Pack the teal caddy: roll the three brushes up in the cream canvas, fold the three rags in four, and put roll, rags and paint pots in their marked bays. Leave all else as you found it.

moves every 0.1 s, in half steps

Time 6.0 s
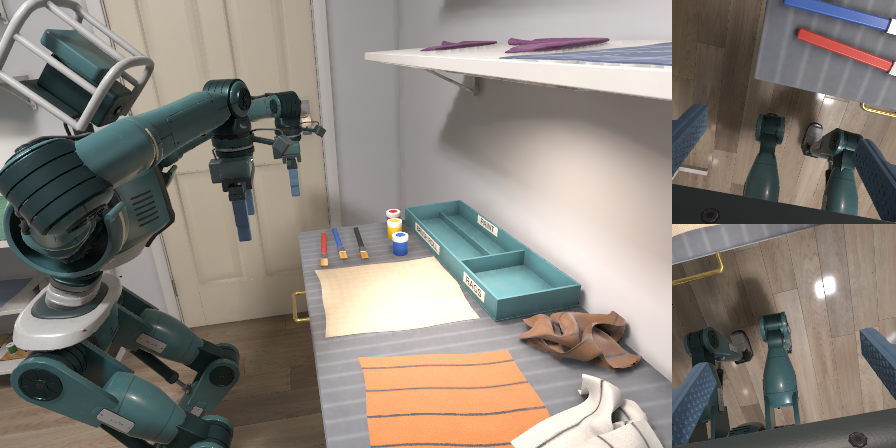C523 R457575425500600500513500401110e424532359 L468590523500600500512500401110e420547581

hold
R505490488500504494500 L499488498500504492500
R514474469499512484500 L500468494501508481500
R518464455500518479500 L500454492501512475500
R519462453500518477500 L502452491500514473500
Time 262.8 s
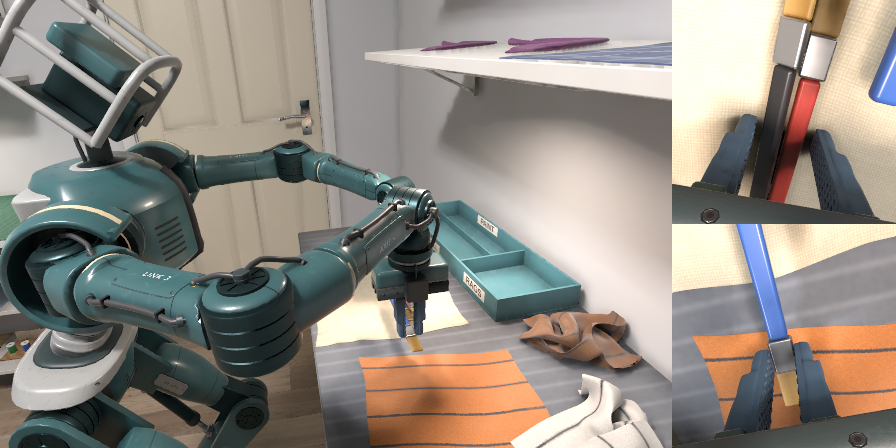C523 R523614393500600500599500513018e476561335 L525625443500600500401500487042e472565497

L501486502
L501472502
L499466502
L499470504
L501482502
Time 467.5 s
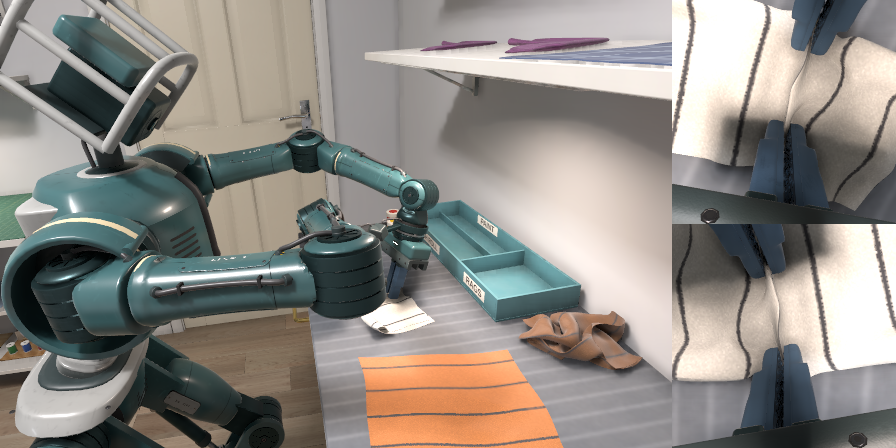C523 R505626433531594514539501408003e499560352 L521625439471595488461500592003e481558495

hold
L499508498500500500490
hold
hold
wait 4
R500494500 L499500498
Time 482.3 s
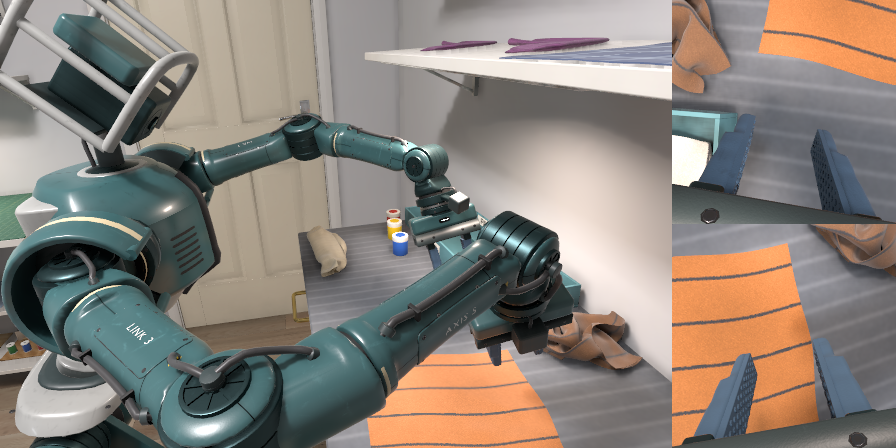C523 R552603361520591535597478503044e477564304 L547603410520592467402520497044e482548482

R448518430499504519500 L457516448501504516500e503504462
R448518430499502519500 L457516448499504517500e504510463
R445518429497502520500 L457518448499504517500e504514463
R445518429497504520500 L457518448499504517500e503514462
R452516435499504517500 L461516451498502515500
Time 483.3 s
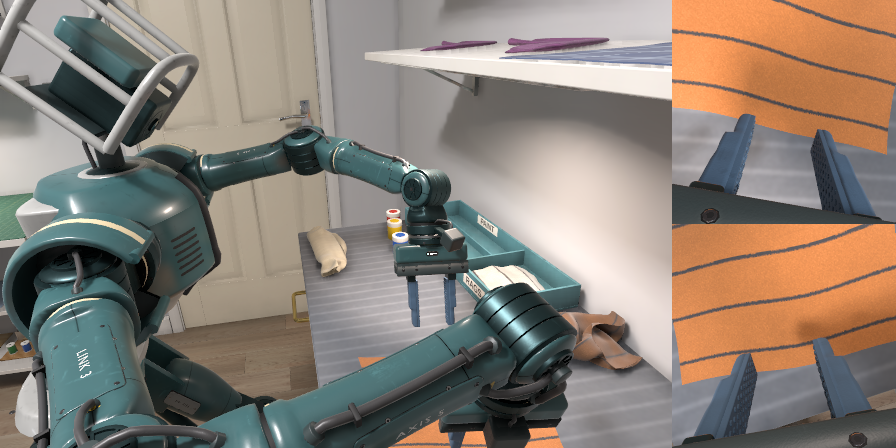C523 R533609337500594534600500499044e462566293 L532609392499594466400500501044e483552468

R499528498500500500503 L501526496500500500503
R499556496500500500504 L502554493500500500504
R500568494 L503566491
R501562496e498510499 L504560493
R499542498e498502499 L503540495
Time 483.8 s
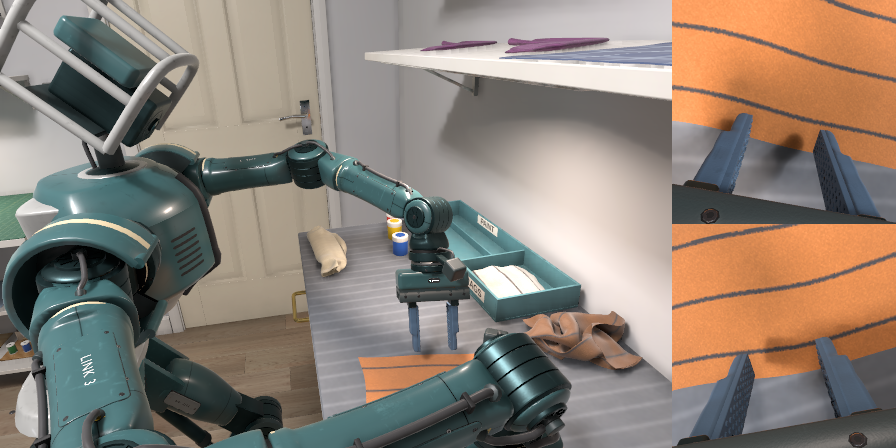C523 R533622336500594534600501499048e462569293 L533622390499594466400499501048e484560466

R499520498 L499520498
R500510500 L500510500
R500510500 L501510502
hold
R500502500
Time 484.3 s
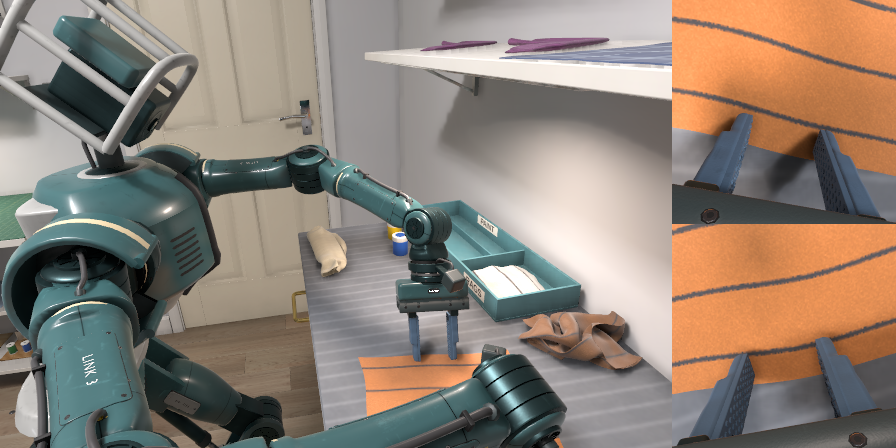C523 R533626335500594534600500499048e462569293 L533625390499594466400500501048e484561465

hold
hold
R500500500500500500490 L501506502502500499490
hold
hold
L500506500
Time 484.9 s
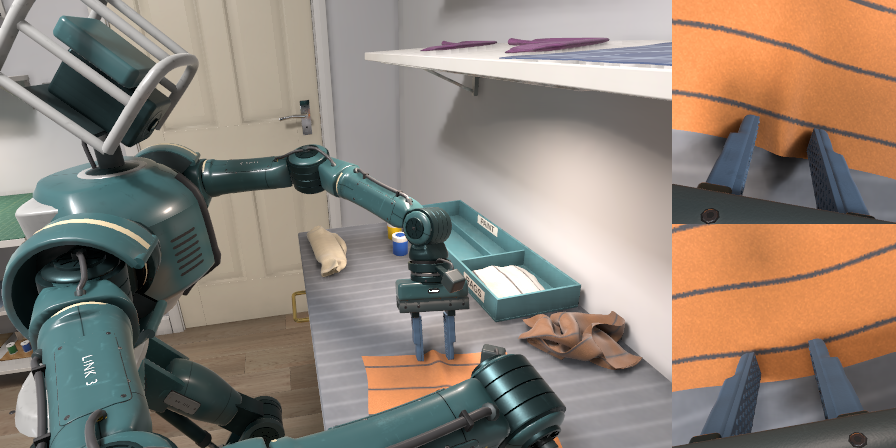C523 R533626335500594534600500499038e462569293 L533625390500594466400500501038e484561465

R502500499500500500491 L500506500500500500490
hold
hold
hold
R500502500500500500490 L501506502500500500490
hold
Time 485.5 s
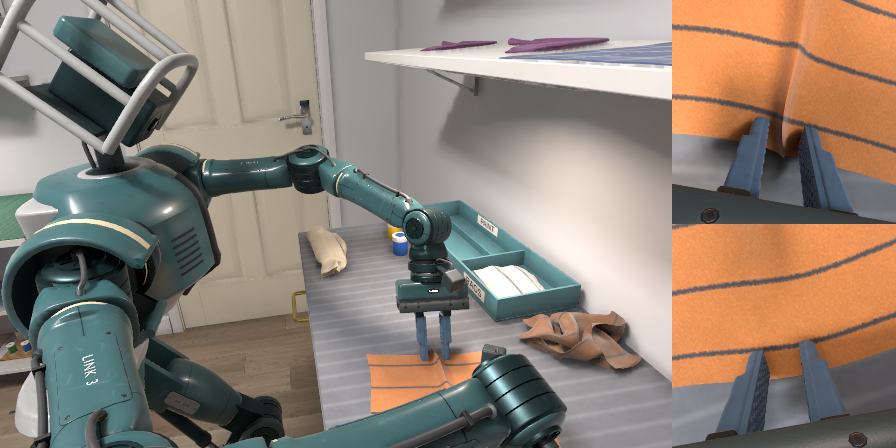C523 R533626335500594534600500499025e462569293 L533625390500594466400500501024e484561466

hold
hold
R500500500500500500490 L500506500502500501491
hold
hold
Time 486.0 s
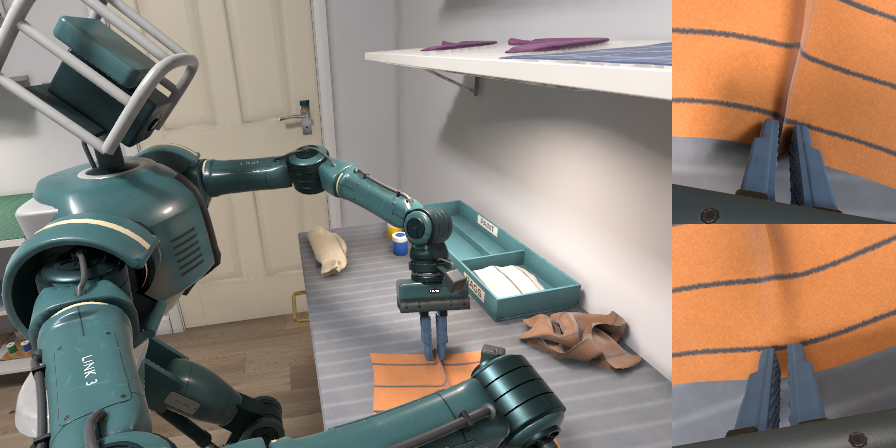C523 R533626335500594534600500499008e462569293 L533625390500594466400500501011e484561465

hold
R502500499500500500492 L498506501500500500495
L498506501500500500495
hold
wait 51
R499494504
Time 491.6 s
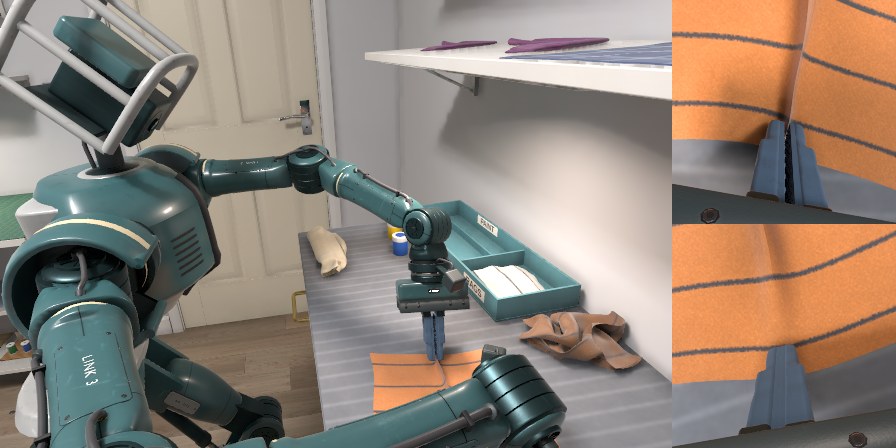C523 R533626335500594534600500499000e462569293 L533625390500594466400500501002e484561466

R500486506500500500519
R501488504
R500494500500500500535
R500496500
R500496500501500502536
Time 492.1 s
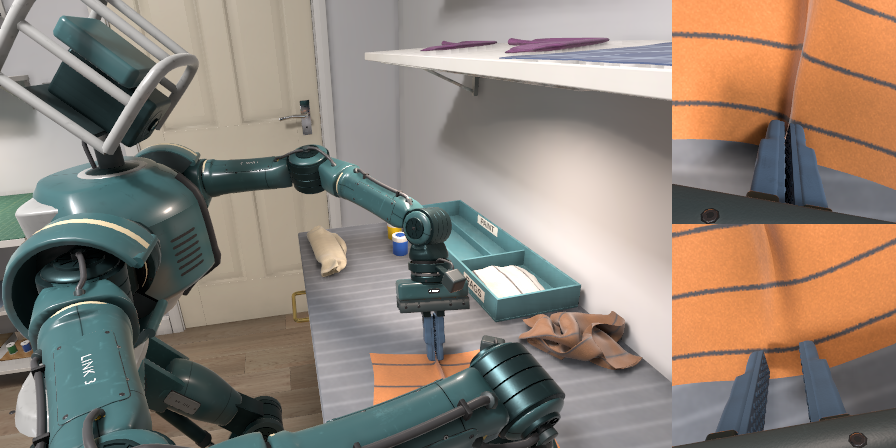C523 R533623336500594534600500499025e462569293 L533625390500594466400500501002e484561466

R500496500
R502498499500500500500
hold
R500506500
R500508500
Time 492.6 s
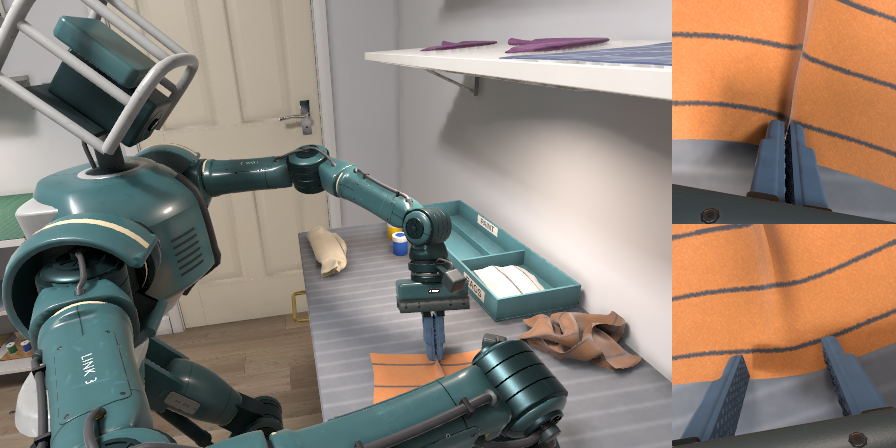C523 R533623336500594534600500499056e462569293 L533625390500594466400500501002e484561466

R500508500
R500510500
R500512500
R500512500
R502510499
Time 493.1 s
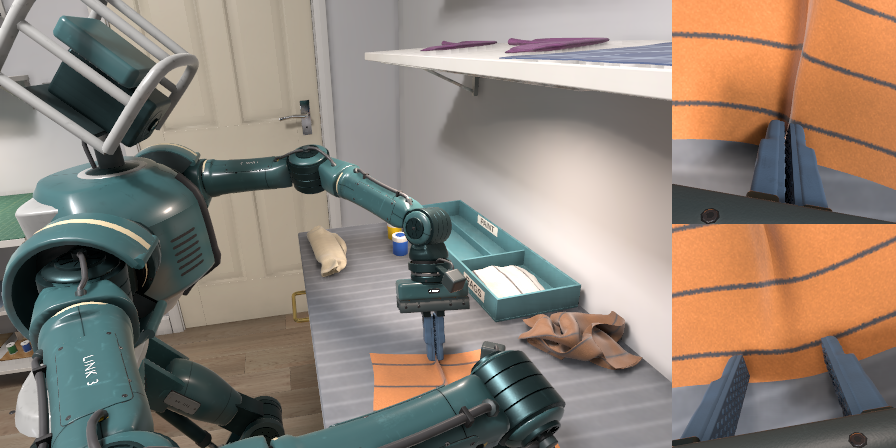C523 R533626336500594534600500499056e462569293 L533625390500594466400500501002e484561466

R500506500
R500504500
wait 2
R500504500500500500490
R500504500500500500490
R500504500500500500490
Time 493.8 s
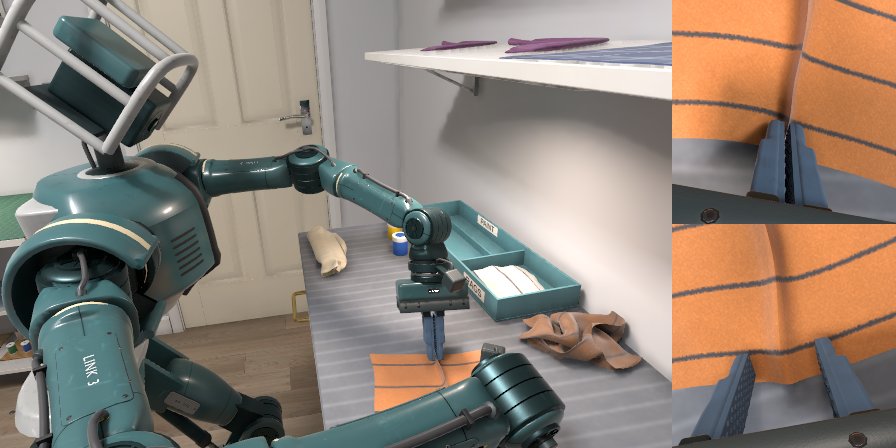C523 R533626336500594534600500499046e462569293 L533625390500594465400500501002e484561466

R502504499500500500497
hold
hold
R500504500500500500490
hold
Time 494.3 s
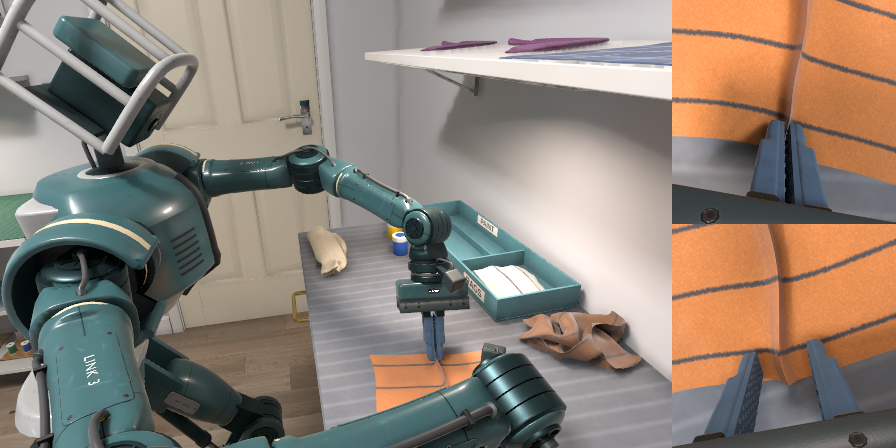C523 R533626336500594534600500499034e462569293 L533625390500594465400500501002e484561466

R500504500500500500497
hold
R500504500500500500490
hold
R499504498500500500497
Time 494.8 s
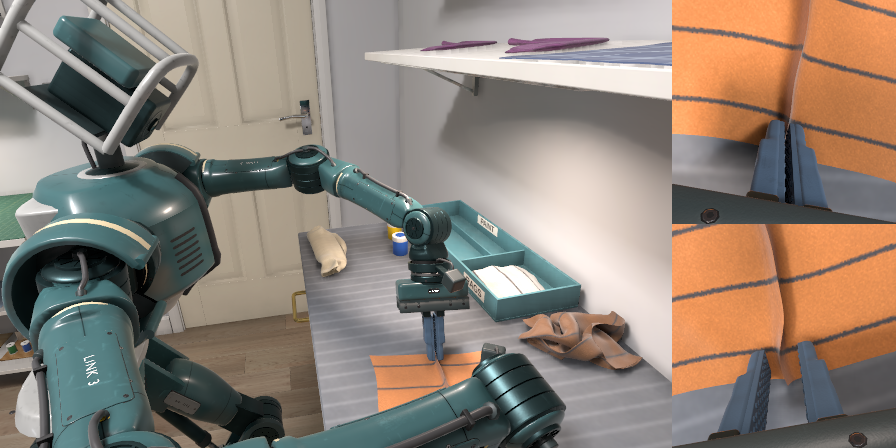C523 R533626336500594534600500499023e462569293 L533625390500594465400500501002e484561466

hold
hold
R500504500500502500490
hold
R500504500498500501497
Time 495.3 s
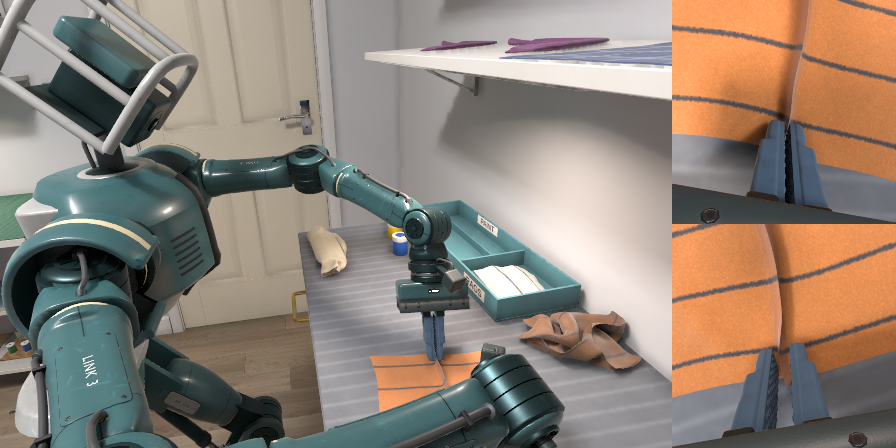C523 R533626336500594535600500499008e462569293 L533625390500594466400500501002e484561466

hold
hold
R500504500500500500495
hold
hold
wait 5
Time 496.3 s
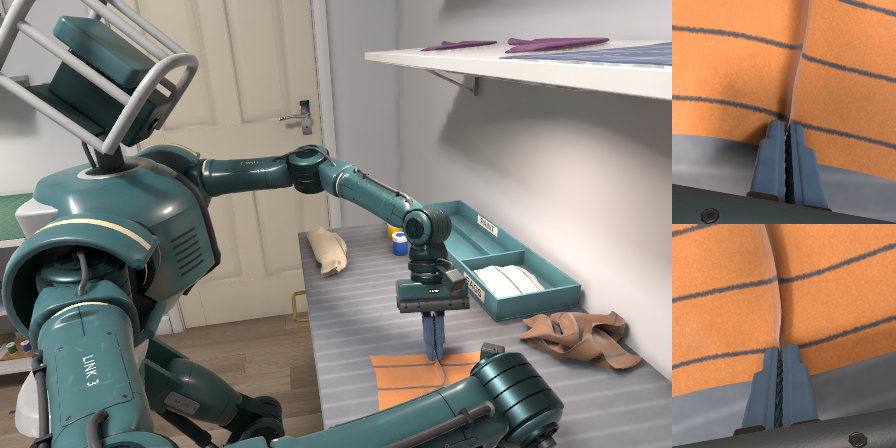C523 R533626336500594534600500499002e462569293 L533625390500594465400500501002e484561466

R499482498500498500500 L498488501
R500460500 L499466502500498500500e499472504
R499440504501498498500 L499442504499498498500e495456512
R497430509501498496500 L498430509501500496500
R497428511500500494500 L499428511500500494500
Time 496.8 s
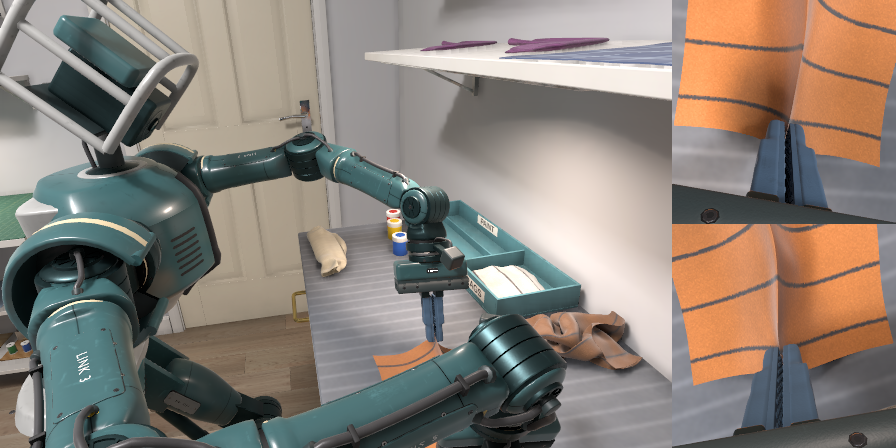C523 R533616337501594534600499500002e461567292 L533616391501594466400501500002e483554468

R500430513500500492500 L498428513500500492500
R502436522500496487500 L494434523500498487500
R503440532501494483500 L493440531501494483500e483442549
R504444536501494481500 L492444536501492481500e477438550
R505448538500492479500 L490448538500492479500
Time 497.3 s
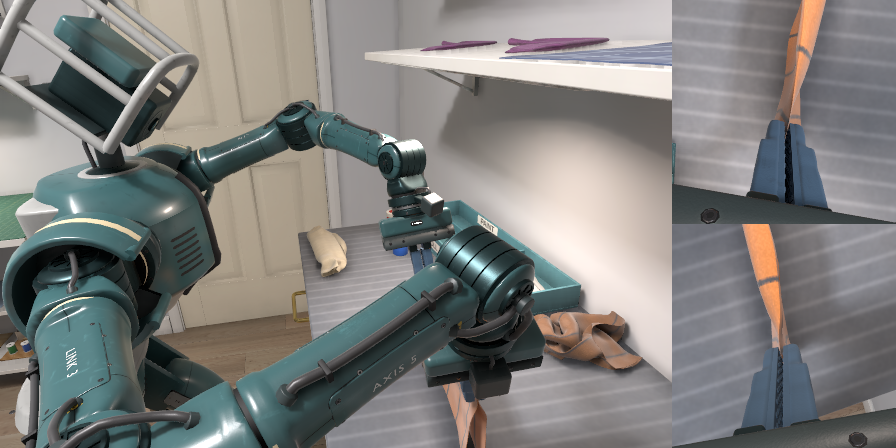C523 R533597344513593535599485504002e461563292 L531596398516593467401516496002e480539479

R507466550501490481500 L489466547501492483500
R508486562504490484500e513492509 L489486555502490485500
R509496566504490486500 L488496560502490487500
R509496564502490487500 L487496560502490487500e469468551
R507496565502488485500 L487496562502490487500e466466548
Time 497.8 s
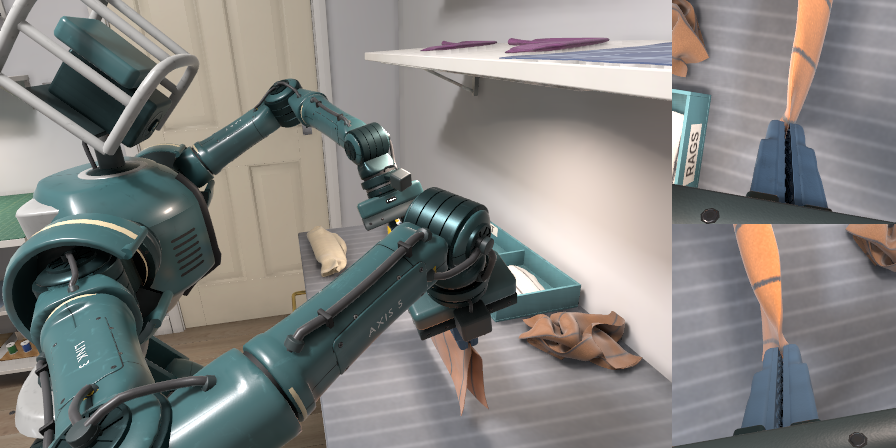C523 R535592358523590538595471512002e465562295 L529592411532590470405529488002e472529494

R507496565504488484500 L489496562502490487500
R509496566504490486500 L488496560504488486500
R509496564502490487500 L487496560504488486500
R507494565502488485500 L487496562502490487500
R509494566504488484500 L489496562502490487500e462482540
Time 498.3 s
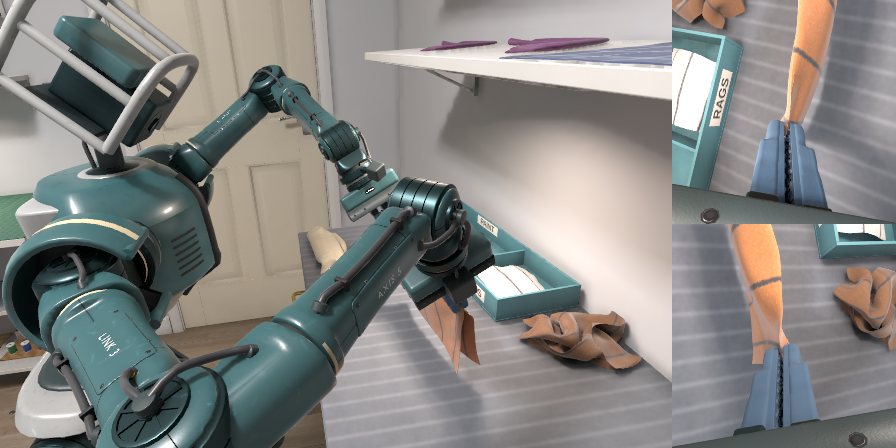C523 R538591378531585543587457522002e472562300 L525590430548585477413544479002e462523507

R511500566504488486500 L488500558504488486500e463480530
R513504565505488488500 L489504555505486488500e468486526
R513506565505488488500 L491506555505486488500e473492527
R514506567506486486500 L492506557505486488500e474494526
R514506567506486486500 L490506557507486488500
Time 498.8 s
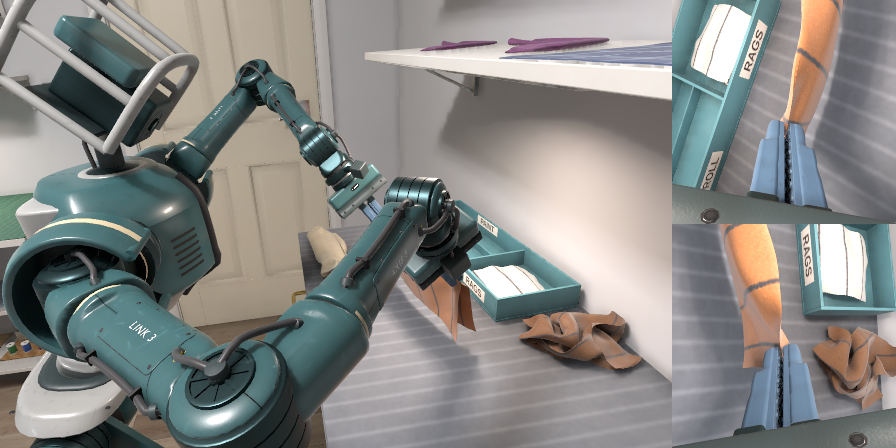C523 R541591397536578551578445530002e480563308 L522591446560579487422555470002e454520515

R513506565505488488500 L490508557507486488500e479514535
R515506564505488488500 L490506557505486488500e481528543
R514504561504488486500 L491506553505488488500
R507502538503492491500 L495504531504492493500
R501500512
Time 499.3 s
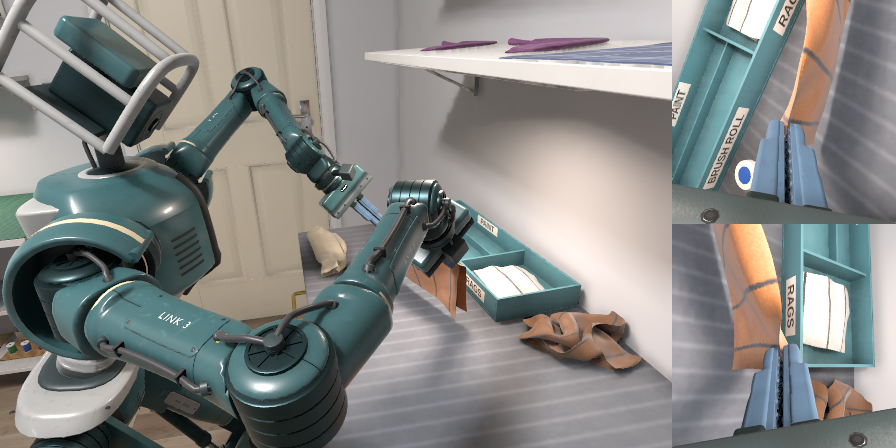C523 R545593412538573558568436536002e486565316 L520592460569572497432564465002e449524523

hold
L500500500
hold
hold
hold
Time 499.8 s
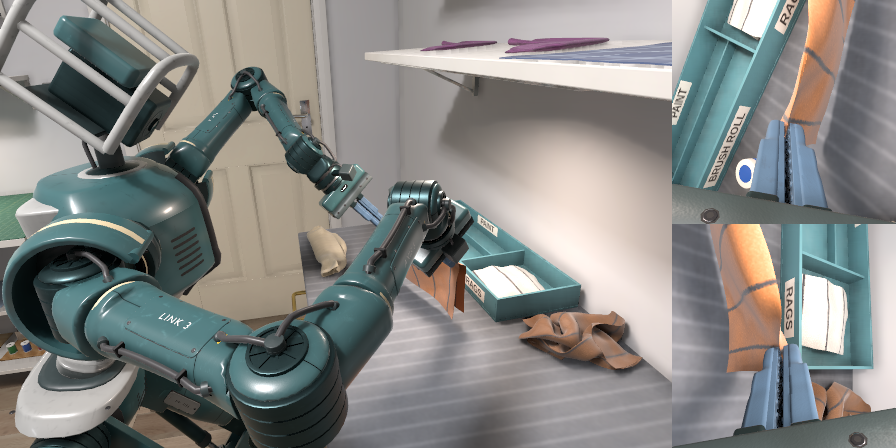C523 R545593412538572558568436535002e486565316 L520592460569572498432564465002e449524523

L501500502
hold
hold
hold
hold
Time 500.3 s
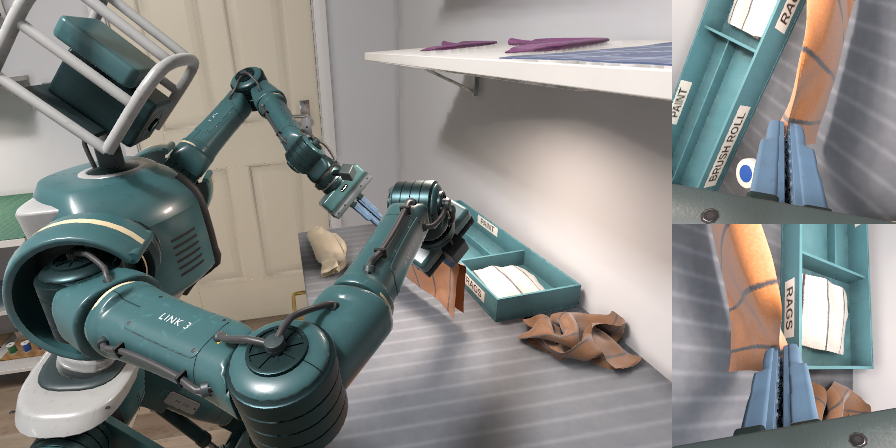C523 R545593412538572558568436535002e486565316 L520592460569572498432564465002e449524523

hold
hold
hold
hold
R498514499 L498514499
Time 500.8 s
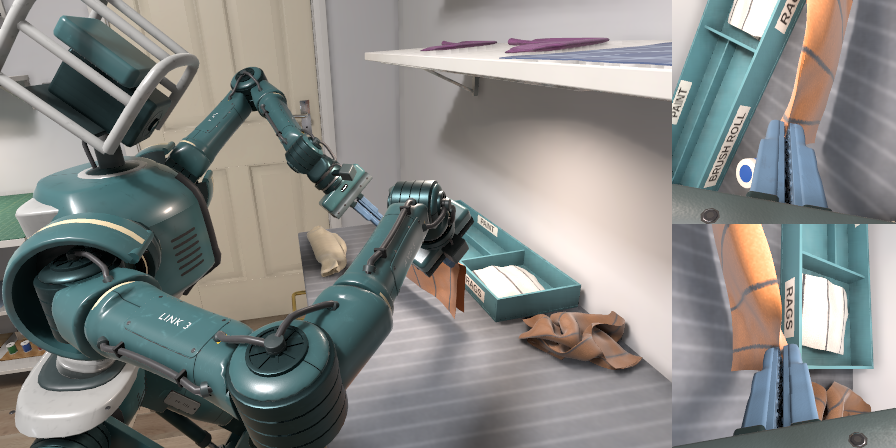C523 R545593412538572558568436535002e486565316 L520592460569572498432564465002e449524523

R495526497e496504493 L493526498
R494532495 L493530496e516524506
R493528496 L493530496e518534511
R488526493 L488526493e514526506
R480524489 L481522491
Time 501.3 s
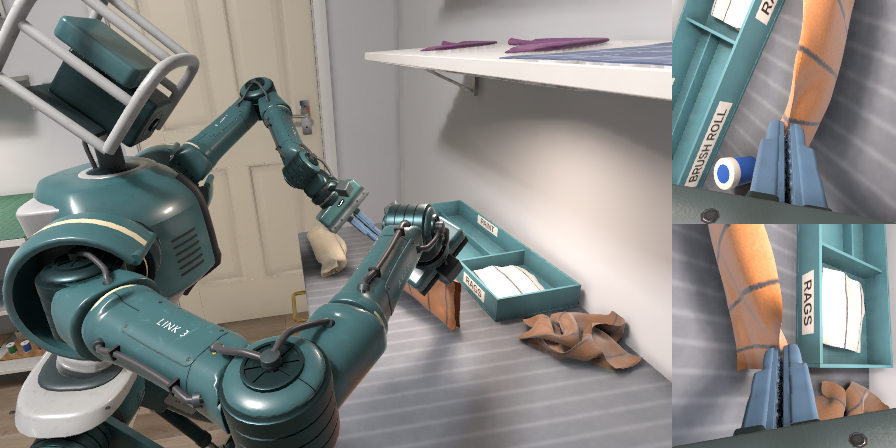C523 R543600411538572558568436535002e485567314 L518600459569572498432564465002e453530525

R478522488 L478520488
R478520488 L478522488
R478522488 L478522488
R476522488 L476520488
R476522488499500502500 L475522486499500502500
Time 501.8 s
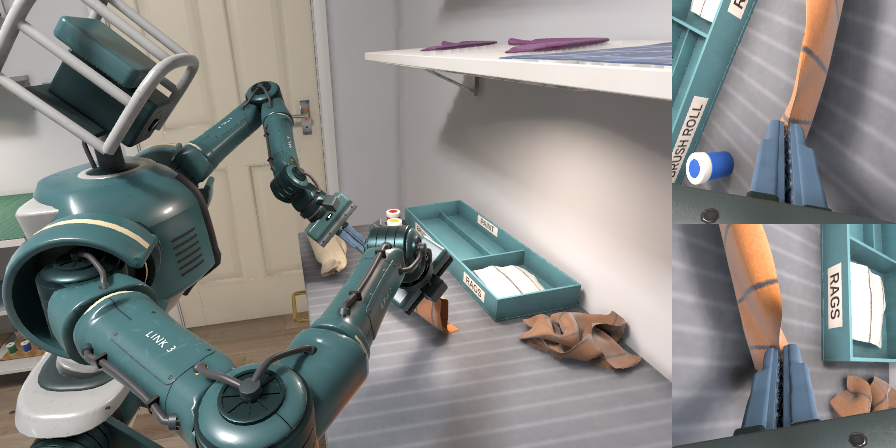C523 R535607408538572558568436535002e481570309 L511606456569572498432564465002e456533523

R478526488 L478524488497500503500
R478528488497500505500 L476528488497500505500
R476526488 L476528488499500504500
R475526486497498505500 L475526486499500504500
R477526486 L475524486497500505500e515508487
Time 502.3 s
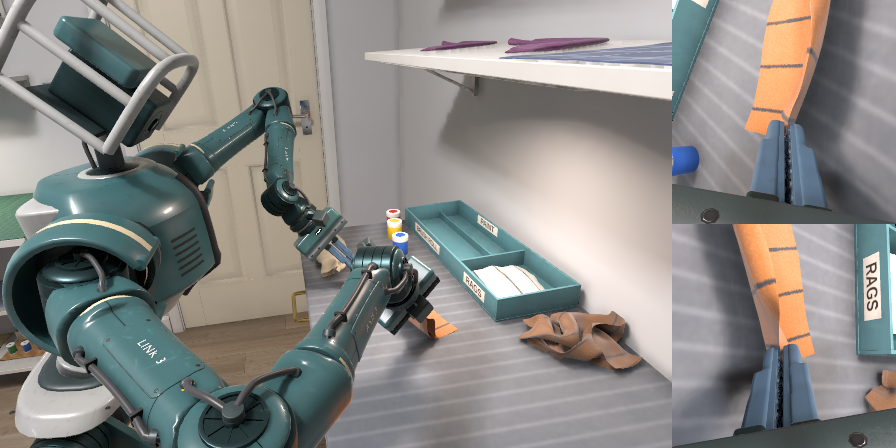C523 R529614404534575557571440537002e477572306 L504614452566575496429561464002e460537521

R478524488497500505500 L478524488497500505500e514506490
R478522490496500507500 L478522490495500506500
R478522490496500507500 L478522490496500507500
R478522490496500507500 L480522489496500507500
R480522487496500507500 L480520487498500507500
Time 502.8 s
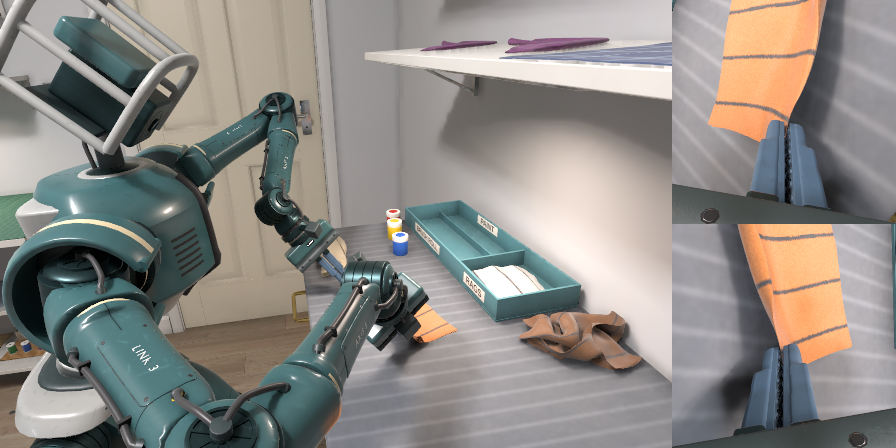C523 R523620401530579554574445539002e475573303 L498620449562578494426555462002e463540519

R480520489497500505500 L480518489498500507500
R488512493499500502500 L488512493
hold
R500500500
hold
R500500500500500500509 L498500501500500500509
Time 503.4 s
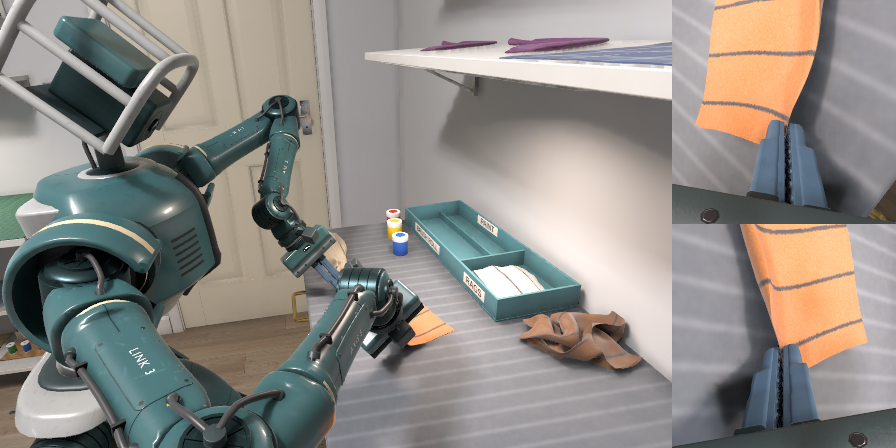C523 R521622400528580553575447539002e474574302 L496622448560580493425553461002e465541518

R498498501 L498498499
R498496499500500500520 L498496499500500500517
R497494497 L498494499
R495494497500500500505 L495494497498500501505
R488484495499500504500 L490484495497500503500
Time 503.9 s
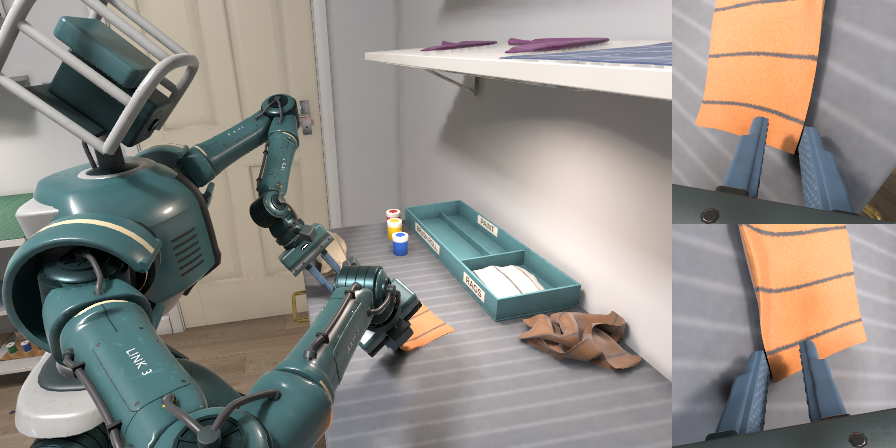C523 R520621399529580553575447539025e473574302 L495621447560580493425553461025e465541518

R483472492496500507503 L485472492498500507503
R483466491494500508500 L483466491496500507500
R483468492495500510508 L485468492497502509507
R491472497495506512500e508478506 L501472502495508512500e467476522
R498474501494512516507 L519474509492512517507
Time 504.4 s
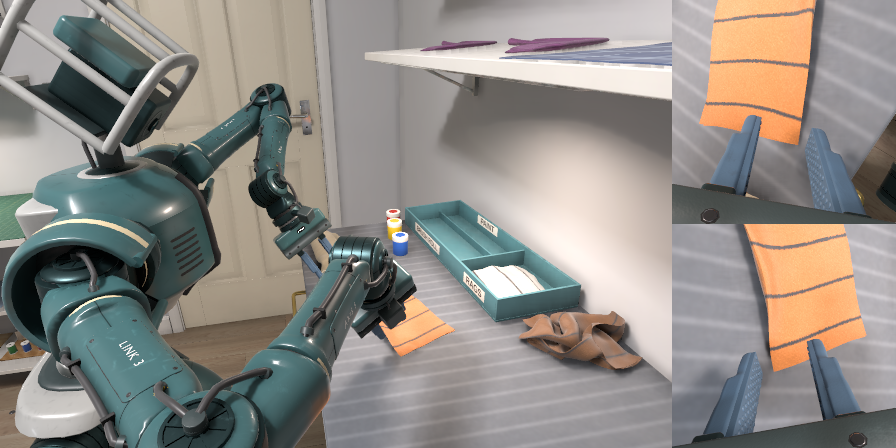C523 R516612397522585549582457538040e473569301 L493612446551585487418543462040e459534521

R501474502493514519500 L529474512493514519500
R502474501491514519507 L529474514492516517508
R501474504491514519500 L529474514492516517500
R501476504492514517500 L527476513492514517500
R502486501497508509500 L516484506495508510500
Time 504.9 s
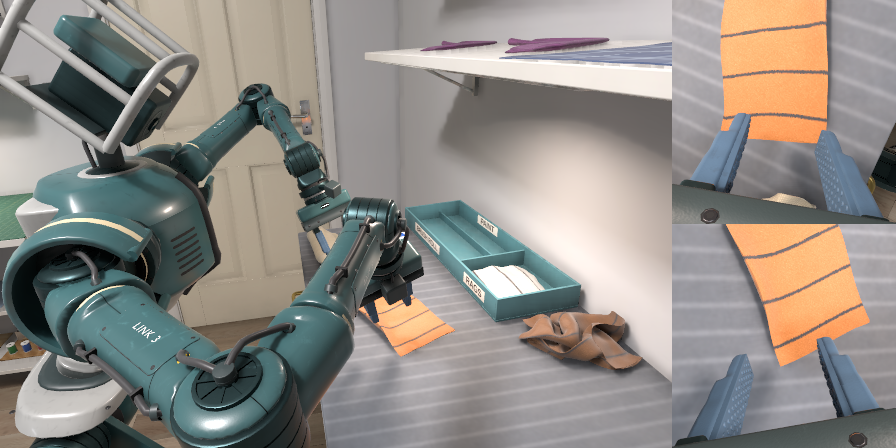C523 R516606398513590540592473530050e479564307 L500606449535591476409527470050e450534529

R500494500 L505496503499504502500
hold
L498500501
R501502502500504500500 L500500500500502500500
R498502509499516504500 L510502499501514502500
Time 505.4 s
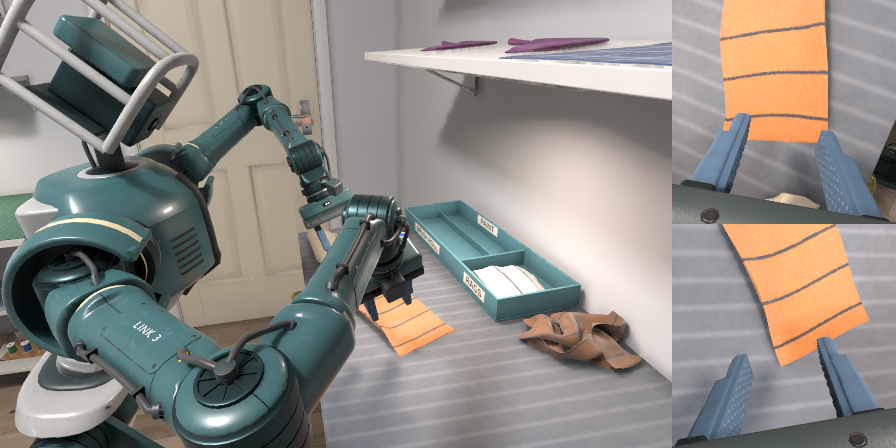C523 R516605398513591540592474528050e479564307 L500605450533591474408526472050e450535530

R495504518500528506500 L520504498502526506500
R494504523500532506500 L526506496502534508500
R492504523500534508503 L526506496500536508503
R492504521500534508500 L525506499500534506500
R492504521500534508500 L523506500502534506500
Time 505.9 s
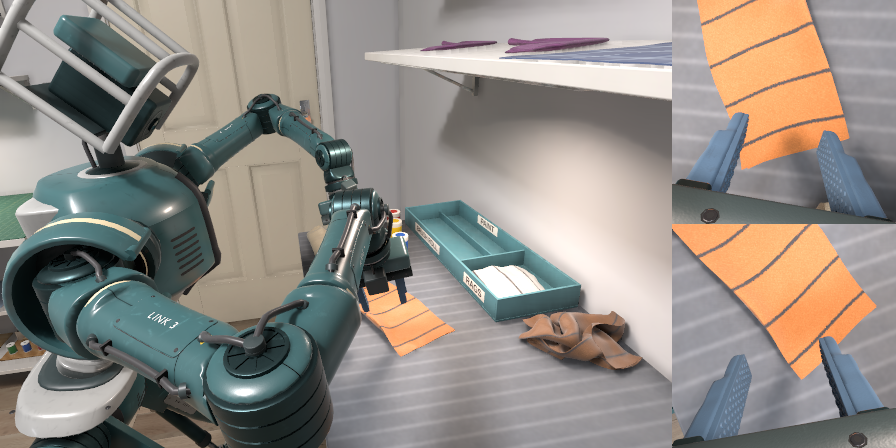C523 R514606404518592535598481499053e484563312 L507606449518593467402520501053e455540529

R494502521500534508500e516484525 L525504499502534506500
R494502521500534508500e516486526 L525504499502534508500e527514479
R492502523500534508500e519492528 L523506500502534508500e529510477
R492506521500534508500 L524506497502534506500e531514476
R495512525502534508500 L524512491504534505500e535518469
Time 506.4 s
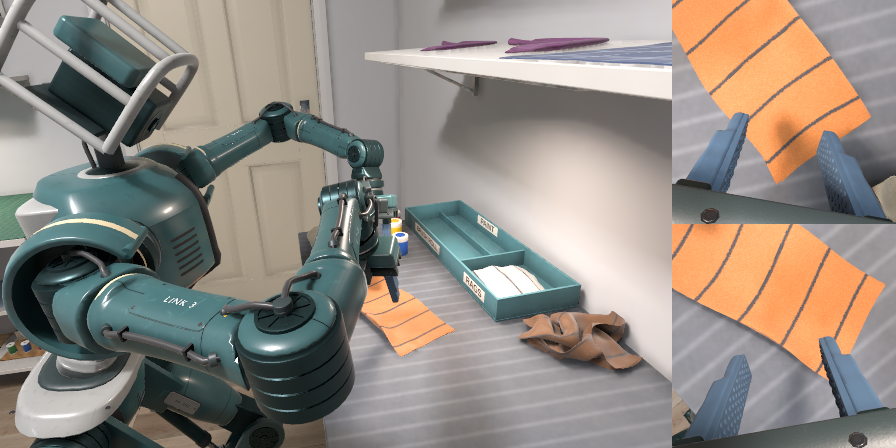C523 R512607410523593528593488464053e488560320 L514608448499594466408512536053e462545523

R497516526504534505500 L523516481506534505500e538514460
R499518525504534505500 L522516475505534503500e540514453
R500518527504534505500 L522516475505532503500e538516451
R500518527504534505500 L522518477506532505500e537518447
R500518527506534507500 L522518477506534505500e532516447
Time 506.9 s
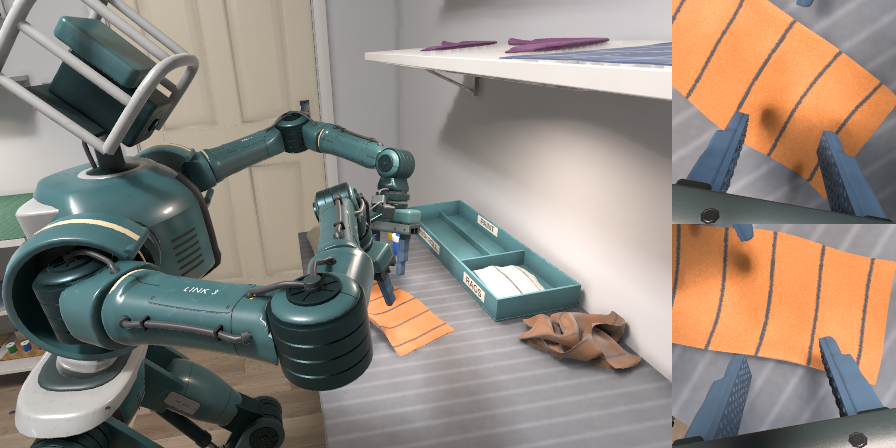C523 R512612418527594523576494436053e493561329 L520612441484595473424506564053e473550510

R500518527506532507500 L522518475505534503500e533518442
R500518527504532505500 L522518475503532503500e530520441
R500518527504534505500 L522518477506532505500e527518436
R499522525504532505500 L521520479505532503500e525520436
R500534515503520503500 L513532486502520501500e515522460
